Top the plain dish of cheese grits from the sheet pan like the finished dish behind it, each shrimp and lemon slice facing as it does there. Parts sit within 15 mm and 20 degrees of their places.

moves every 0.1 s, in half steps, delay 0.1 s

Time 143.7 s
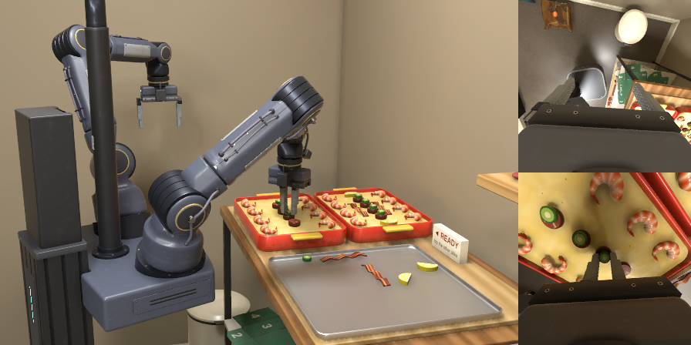C514 R520632656500600500585500448020e519543583 L420585733500600500595500531110e374518670

R498498499500500500513
hold
hold
R501500498
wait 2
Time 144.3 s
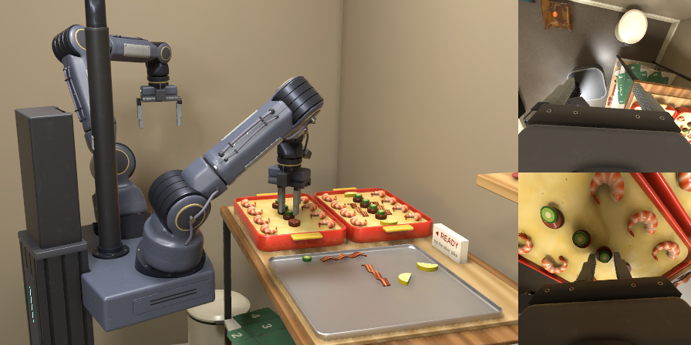C514 R520632656500600500585500448033e519544583 L420585733500600500595500531110e374518670

hold
hold
R501482480500494500500
R504468457500486500500
R509464423500472500500
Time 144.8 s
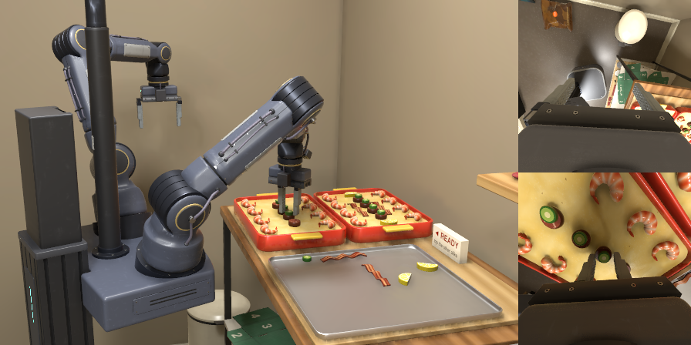C514 R520631655500600500586500449033e519543582 L420585734500600500595500531110e374518670

R512476396500460500500e488476403
R518486376500452500500
R518494372500450500500
R518502372500448500500
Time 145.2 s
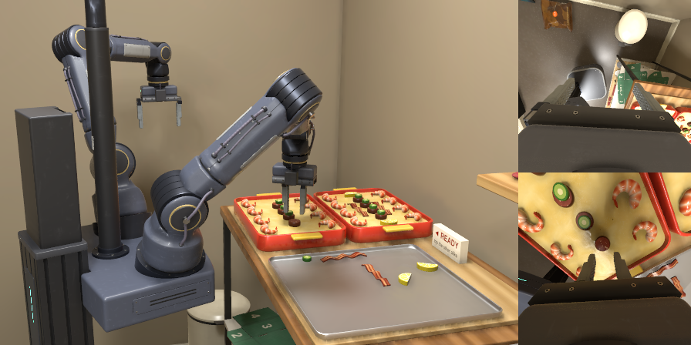C514 R523626636501600500596500473033e516537563 L420585733500600500595500531110e374518670

R518510372499448502500
R515520381499452502500e458488421
R512530400498460499500e468496440
R510542430498472499500
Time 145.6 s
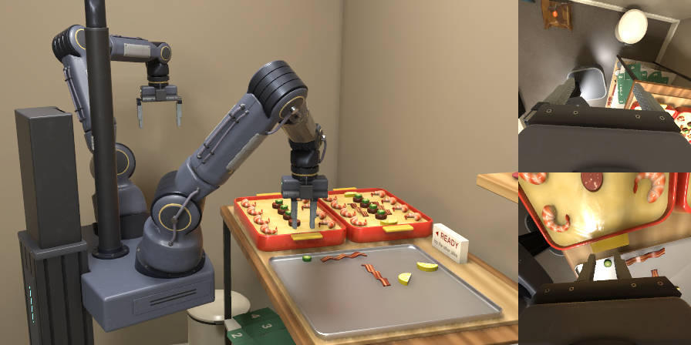C514 R527628610500600501600500509033e506533544 L420585733500600500595500531110e374518670

R504546457500482500500
R502532479
hold
R498500499
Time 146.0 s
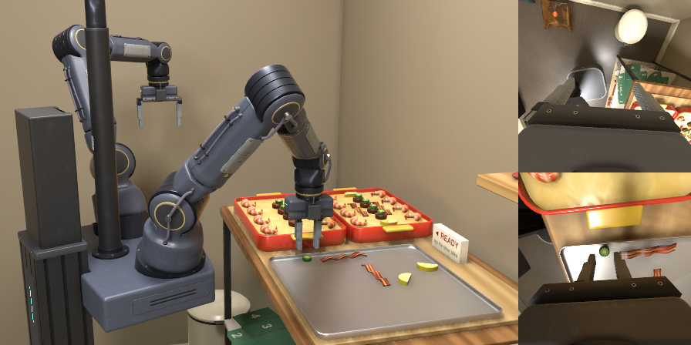C514 R528636599500600501597500524033e505534538 L420585733500600500595500531110e374518670

hold
hold
hold
R498518499
R496534498
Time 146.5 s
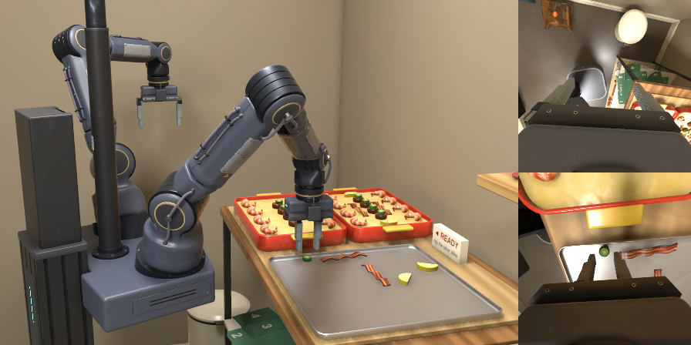C514 R528637599500600500597500523033e505534538 L420585733500600500595500531110e374518670

R496534498
R498520499
R498508499
R498502499
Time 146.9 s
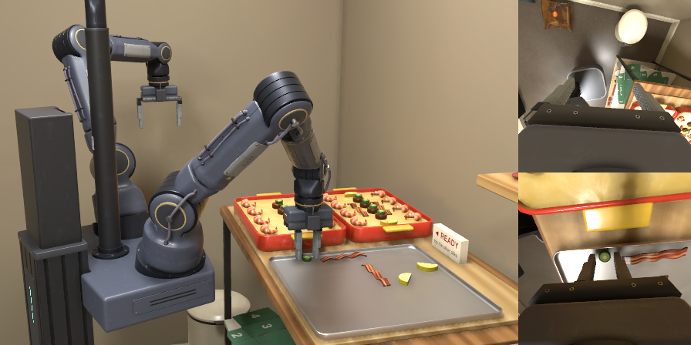C514 R528643599500600500597500523033e509537539 L420585733500600500595500531110e374518670

hold
hold
hold
hold
R498498499500500500485
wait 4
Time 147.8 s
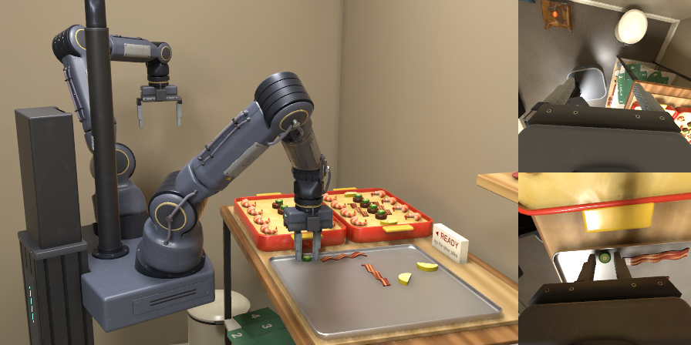C514 R528643599500600500597500523029e509537539 L420585733500600500595500531110e374518670

hold
hold
hold
R497474501
R499450506500502500500
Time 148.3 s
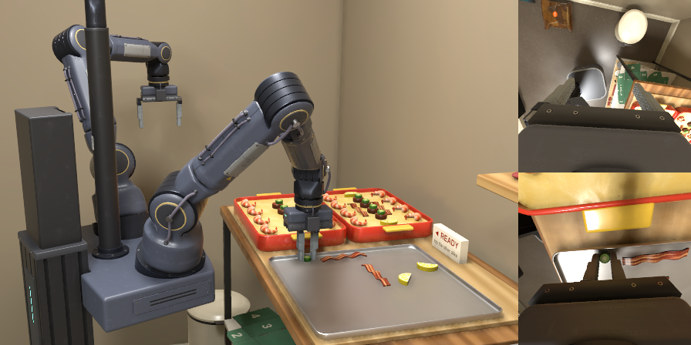C514 R528643599500600500597500523020e509537539 L420585733500600500595500531110e374518670

R495434527498510499500
R494434551500518500500
R489444576500526500500
R487454593500532500500e532508551
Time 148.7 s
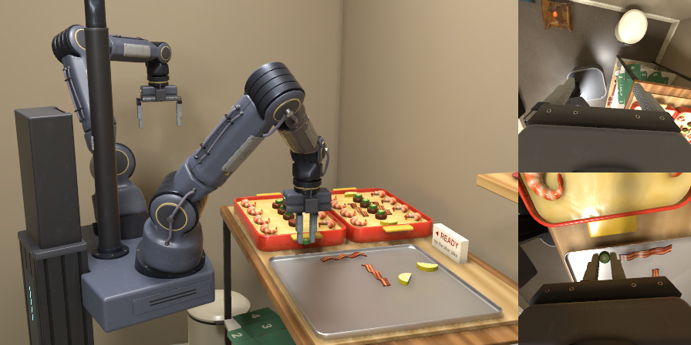C514 R528632605500600500599500517020e505533542 L420585733500600500595500531110e374518670

R485468601500534500500
R487478602500536500500
R487488597500534500500
R490496587500532500500
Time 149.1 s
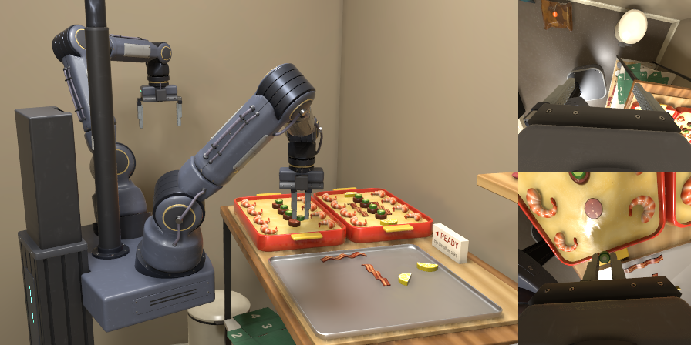C514 R525624625500600500600500493020e512535555 L420585733500600500595500531110e374518670

R491506572502526501500
R494516551503518499500
R495528527501510498500
R496536512
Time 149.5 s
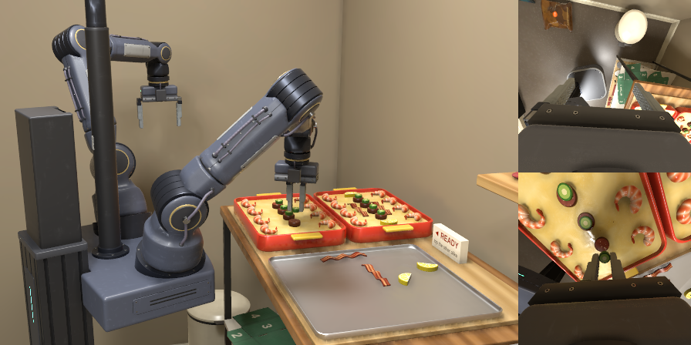C514 R524625641500600500597500474020e517538568 L420585733500600500595500531110e374518670

R499534502500502500500e516520508
R500522500
R499510497
hold
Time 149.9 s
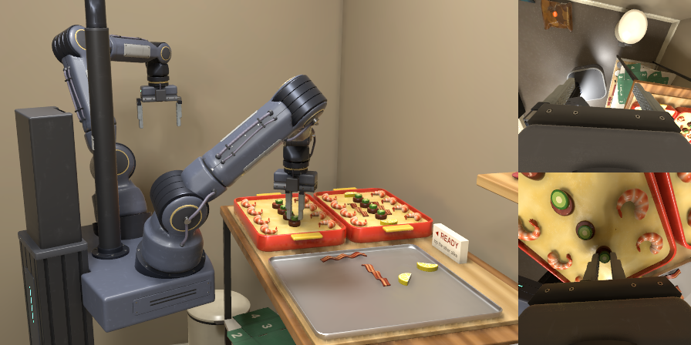C514 R523632643500600499596500472020e520542571 L420585733500600500595500531110e374518670

hold
hold
R499498497500500500516
hold
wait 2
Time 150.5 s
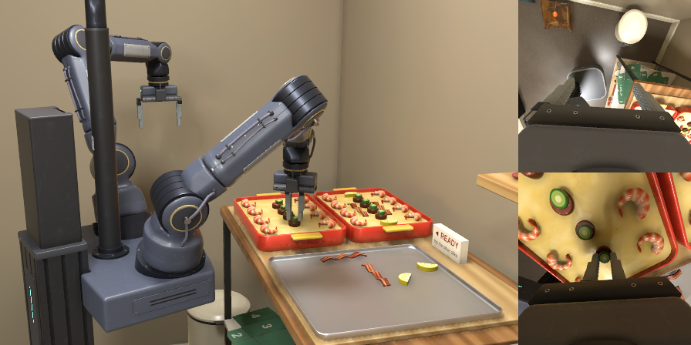C514 R523632642500600499596500472020e520542571 L420585733500600500595500531110e374518670

hold
hold
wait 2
R509482487
R523468469
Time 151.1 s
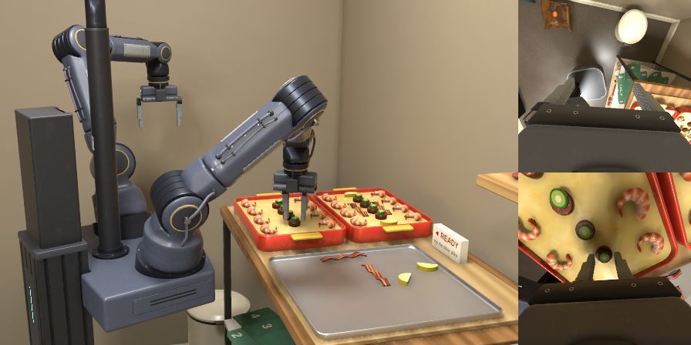C514 R523632642500600499596500472036e520542571 L420585733500600500595500531110e374518670

R543468444502504501500
R560480421
R571492408500504500500
R576498402500506500500e487496434
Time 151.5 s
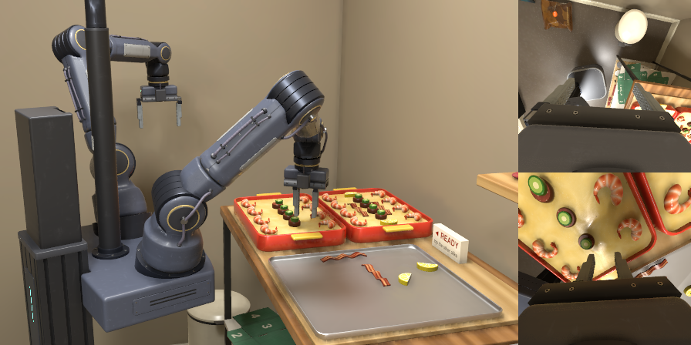C514 R532627632500600500595500470036e516538561 L420585733500600500595500531110e374518670

R576504402500506500500e490502438
R574508403500504500500e492506446
R574512403498504499500e493508453
R576516402499506497500e497512458
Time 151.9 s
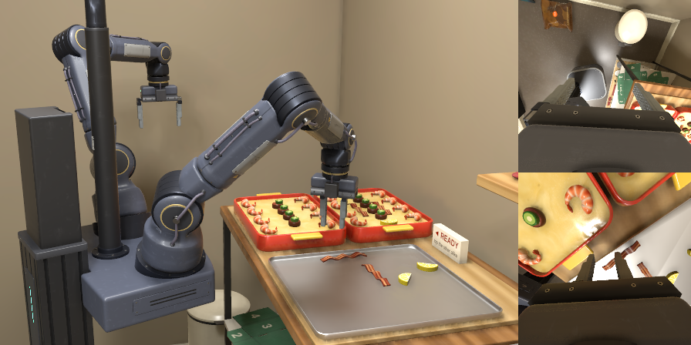C514 R547628612499600500594501467036e514538548 L420585733500600500595500531110e374518670

R575518404499506497500e500516462
R575518401500506500500
R573518405500506500500
R573518405
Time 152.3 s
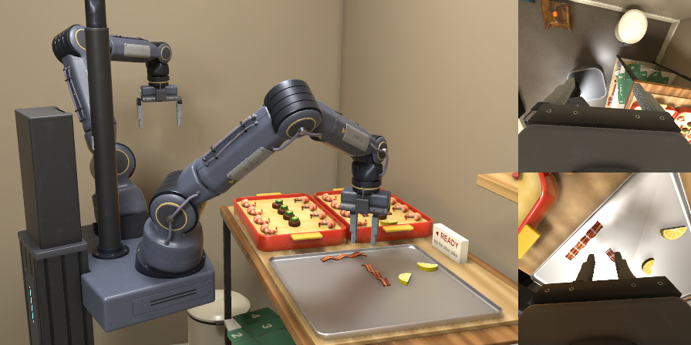C514 R564631592500600500593500463036e514542540 L420585733500600500595500531110e374518670

R566518413498504499500
R559516423498504499500
R539512448500504500500e513528484
R524508467
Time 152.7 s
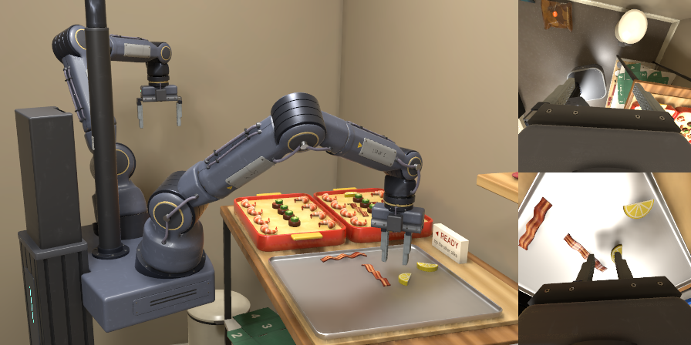C514 R578635574500600500592500460036e516547535 L420585733500600500595500531110e374518670

R510504485
hold
hold
hold
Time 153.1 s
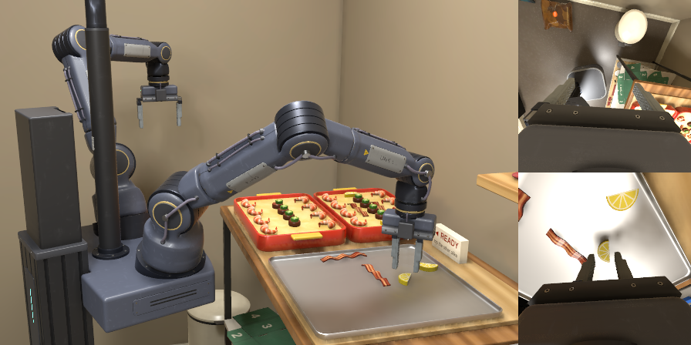C514 R581637569499600500591501459036e518550533 L420585733500600500595500531110e374518670

hold
hold
R496498503
hold
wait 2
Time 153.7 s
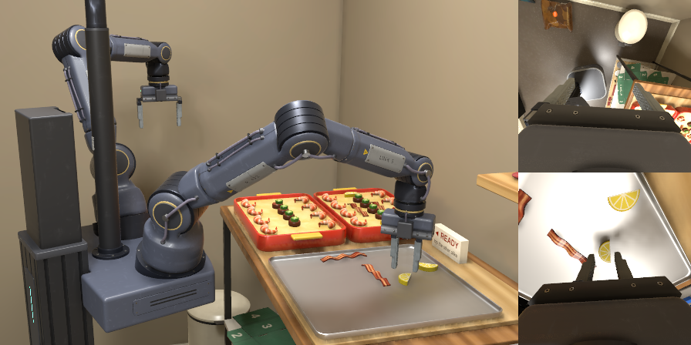C514 R581637570500600500591500459036e517550534 L420585733500600500595500531110e374518670

R497518501
R496534503
R496536503
R497520501
R498508499
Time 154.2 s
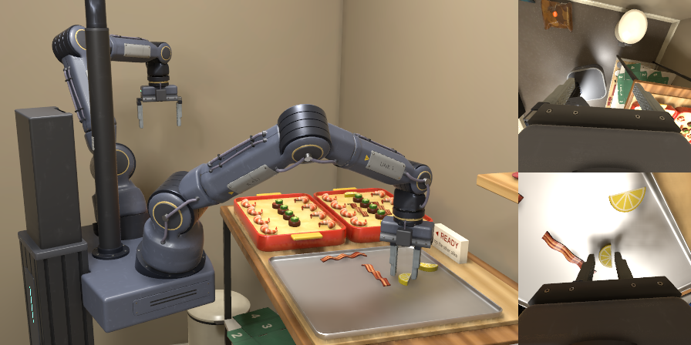C514 R581642570499600500591501459036e519552534 L420585733500600500595500531110e374518670

hold
hold
hold
R498498499501500498486
hold
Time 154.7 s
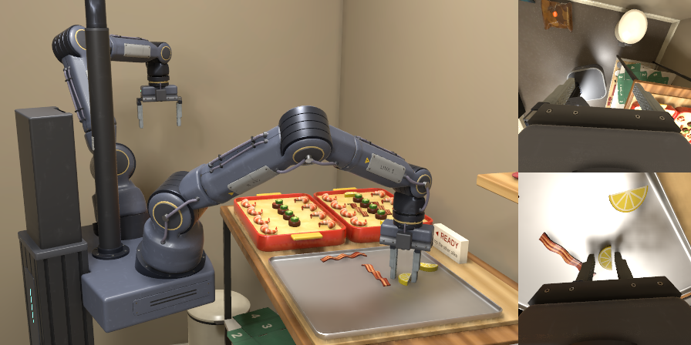C514 R581643570500600500591500459036e519553534 L420585733500600500595500531110e374518670

hold
hold
hold
hold
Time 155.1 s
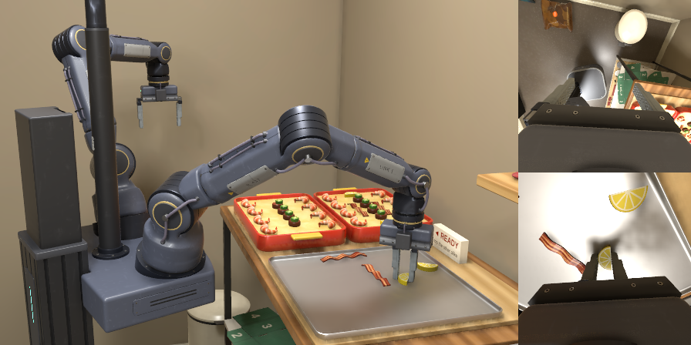C514 R581643570500600500591500459024e519552533 L420585733500600500595500531110e374518670

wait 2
R496476503
R494452508500502500500
R483444527500506500500
R470452552500512500500
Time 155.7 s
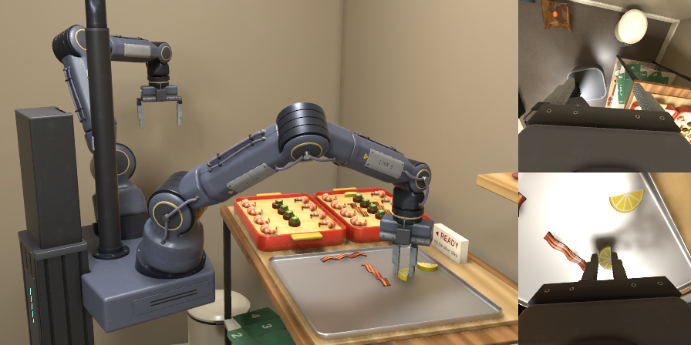C514 R580639571500600500591500459023e518550534 L420585733500600500595500531110e374518670

R456464574500516500500e491472525
R446470589500518500500e495476531
R441474600500520500500e498478538
R441478600499522502500
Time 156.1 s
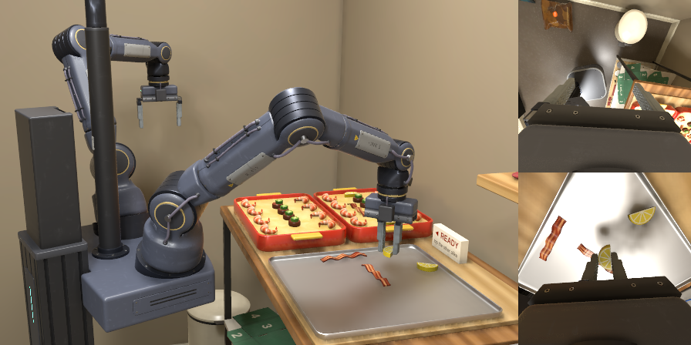C514 R573631585500600500586500449023e515544539 L420585733500600500595500531110e374518670

R442480601500522500500
R443484599500520500500
R442486601502520501500
R441490600502522501500
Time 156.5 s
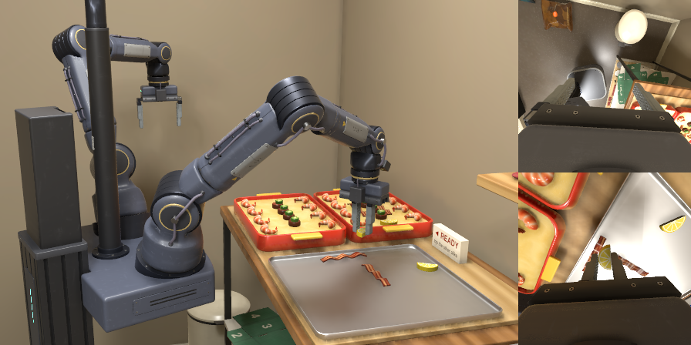C514 R561627606501600500578499437023e515540549 L420585733500600500595500531110e374518670

R442490596500522500500e512502554
R443490599500520500500
R443492599502520501500
R443492599502522501500
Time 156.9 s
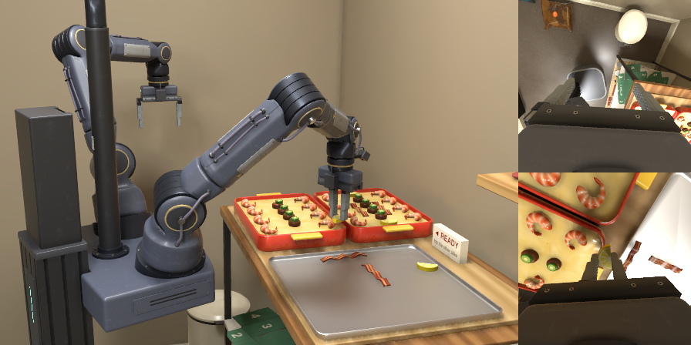C514 R549625627500600499567499426023e518540560 L420585733500600500595500531110e374518670

R442494598500522500500
R441496600500520500500e504512579
R443496599500520500500e501516580
R444498597503522499500e496518581
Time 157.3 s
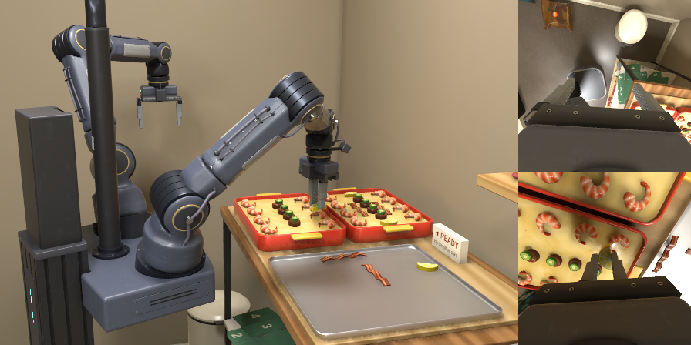C514 R537624648500600499555500417023e518541576 L420585733500600500595500531110e374518670

R442500601503522499500
R442500598500520500500
R445502595500520500500
R444506597500520500500
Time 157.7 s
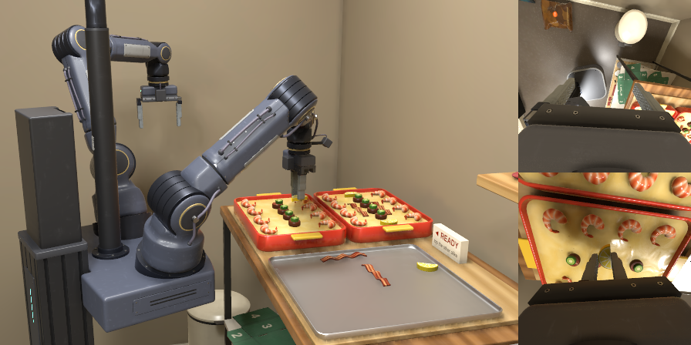C514 R526624669500600499542500409023e516544594 L420585733500600500595500531110e374518670

R445510595503520499500e471534589
R449512584503518499500e472536578
R458518566502516501500
R472522549500512500500
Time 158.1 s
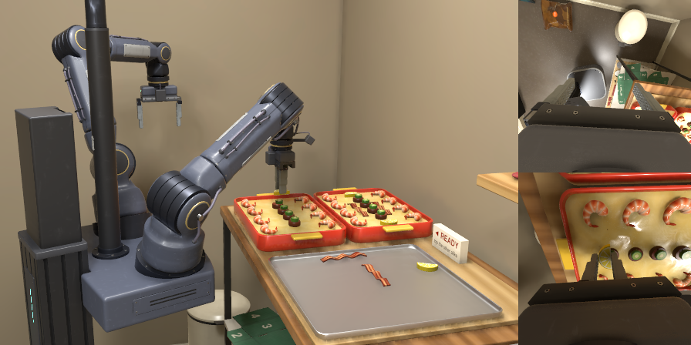C514 R514626689500600500528500404023e510551612 L420585734500600500595500531110e374518670

R486532527
R492536511
R497532501503500499500
R499520497
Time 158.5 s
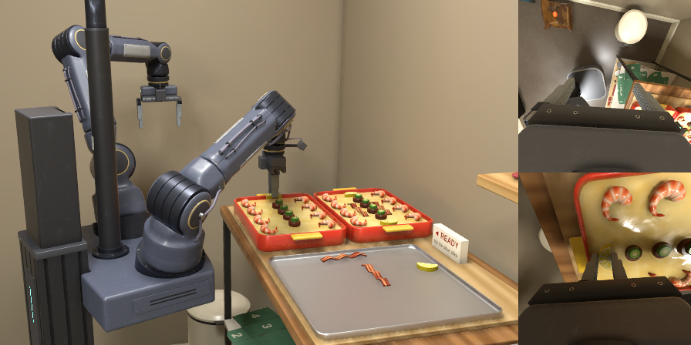C514 R510633696500600499523499403023e507556620 L420585734500600500595500531110e374518670

R500508496
R499502497
hold
hold
R499498497
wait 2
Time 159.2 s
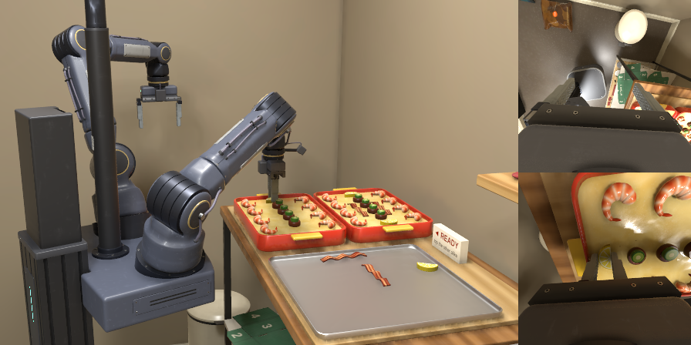C514 R510635696500600500523500403023e507557620 L420585734500600500595500531110e374518670

hold
R499498497500500500511
hold
hold
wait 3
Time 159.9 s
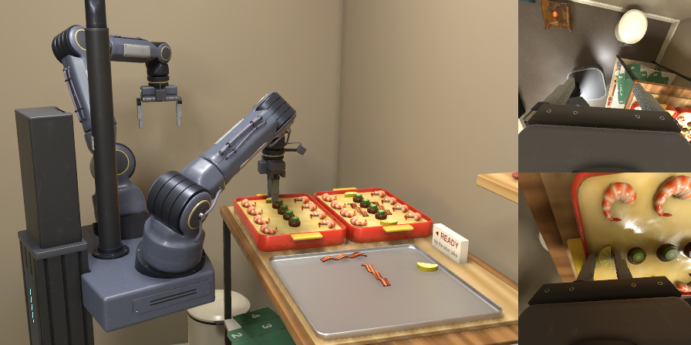C514 R510635696500600500523500403034e507557620 L420585733500600500595500531110e374518670

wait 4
R501500494
hold
hold
hold
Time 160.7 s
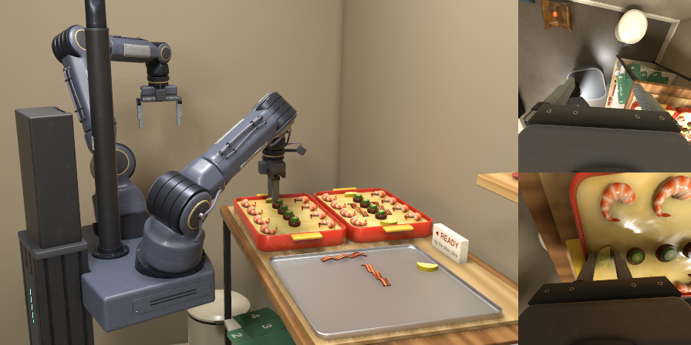C514 R510635696500600500523500403034e507557620 L420585733500600500595500531110e374518670

R502470496
R506446489500502500500
R520440470500504500500
R540452446500508500500
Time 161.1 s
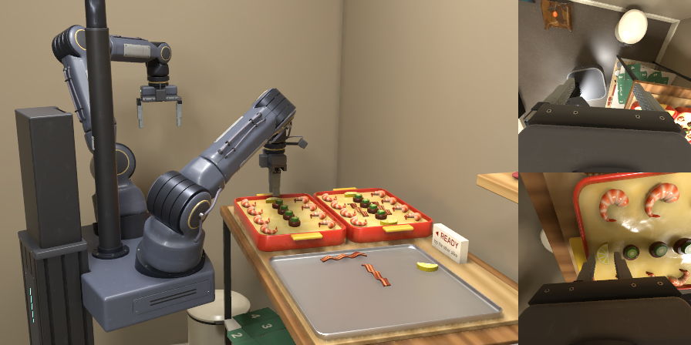C514 R511628695500600500522500402034e507554619 L420585734500600500595500531110e374518670

R561464423500510500500
R574474406500514500500e538468416
R579484397500514500500
R580488395500514500500
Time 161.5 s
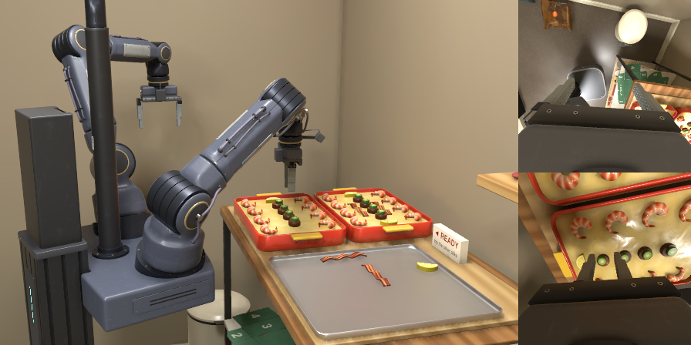C514 R524622679500600500514500401034e512547605 L420585733500600500595500531110e374518670

R576494398500514500500
R578496399500516500500
R579502397499514502500e518494428
R579504397499514502500e517498430
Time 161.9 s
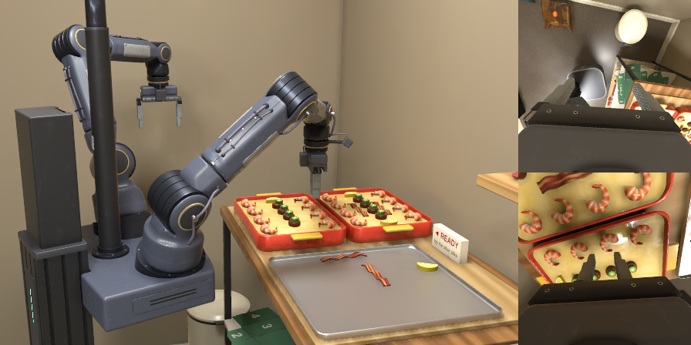C514 R541621658500600500503500400034e516542588 L420585733500600500595500531110e374518670

R577506401500514500500e513500437
R576506402498514499500e508500441
R578510399498514499500
R578512399500514500500
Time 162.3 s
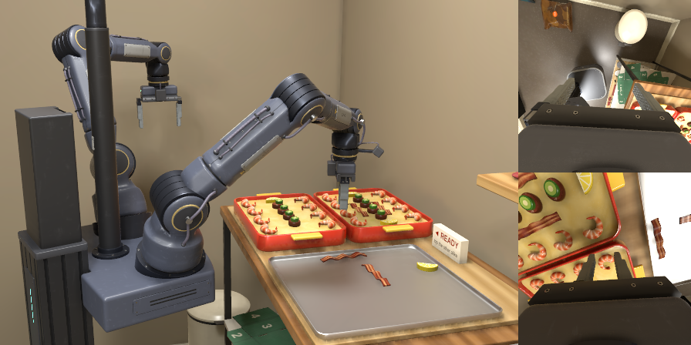C514 R557622637500600500494500400034e519541574 L420585733500600500595500531110e374518670

R578514399500514500500
R577514401500514500500
R577516401500514500500
R577520401500516500500e517528464
